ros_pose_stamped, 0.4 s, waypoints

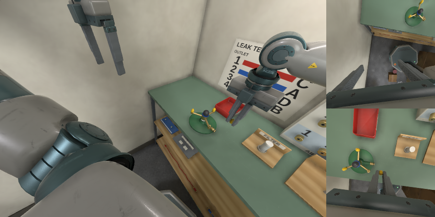R 506 19 147, -1 -1 -100, -31 -95 1, 14. L 289 449 327, 0 0 -100, 0 -100 0, 128. Base. Camera 116 55 489, 55 46 -70, 64 -77 0
right_pose: {position: {x: 0.5062, y: 0.0195, z: 0.1467}, orientation: {x: 0.988, y: -0.156, z: -0.002, w: 0.004}}
right_gripper: {position: 0.0140}
left_pose: {position: {x: 0.2890, y: 0.4494, z: 0.3265}, orientation: {x: 1.000, y: 0.000, z: -0.001, w: 0.000}}
left_gripper: {position: 0.1280}
base: {forward: 0.0000, left: 0.0000, turn_left: 0.000}

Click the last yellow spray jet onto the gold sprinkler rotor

right_pose: {position: {x: 0.4947, y: 0.0870, z: 0.1074}, orientation: {x: 0.988, y: -0.156, z: -0.001, w: 0.001}}
right_gripper: {position: 0.0001}
left_pose: {position: {x: 0.2890, y: 0.4493, z: 0.3265}, orientation: {x: 1.000, y: 0.000, z: 0.000, w: 0.001}}
